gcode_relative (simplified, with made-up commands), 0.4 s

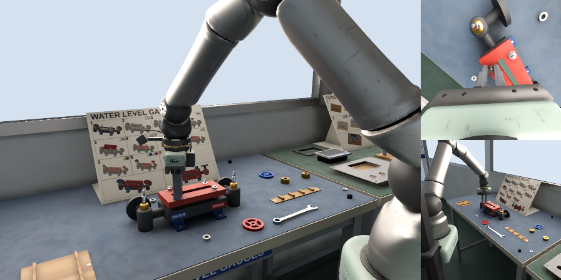R 494 -238 940, 1 0 -100, 12 -99 0, 14. Camera 321 472 1262, 12 -96 -24, -99 -12 0

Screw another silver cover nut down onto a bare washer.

G91 G1 X-0.8 Y-0.1 Z6.9 A0.0 B0.3 C-0.3 S0.0
